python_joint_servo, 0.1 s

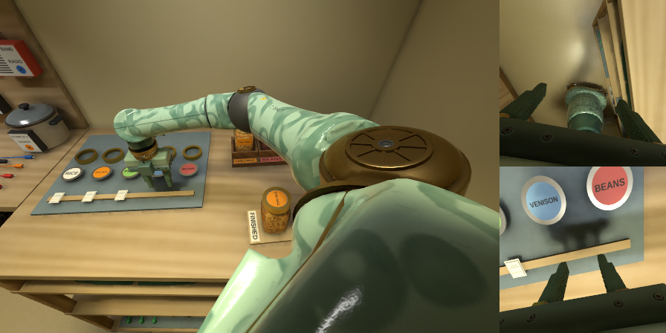R joints 76 40 -85 68 108 -95 113, 551 -313 71, -1 -1 -100, -83 -56 2, 46. L joints 62 -23 20 65 40 -164 66, 570 149 186, -3 0 -100, 0 -100 0, 110. Torso joints 400. Base. Head -59 45. Camera 88 -70 580, 36 -61 -70, -86 -51 0
right.servo_j([1.329, 0.699, -1.486, 1.192, 1.886, -1.659, 1.976])
right.gripper.move(0.046)
left.servo_j([1.083, -0.407, 0.357, 1.135, 0.704, -2.862, 1.154])
left.gripper.move(0.110)
torso.move(0.400)
base.move(0.000, 0.000, 0.000)
head.move(-1.035, 0.779)

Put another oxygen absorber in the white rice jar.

right.servo_j([1.325, 0.581, -1.481, 1.060, 1.867, -1.644, 1.954])
left.servo_j([1.082, -0.409, 0.359, 1.136, 0.703, -2.864, 1.155])
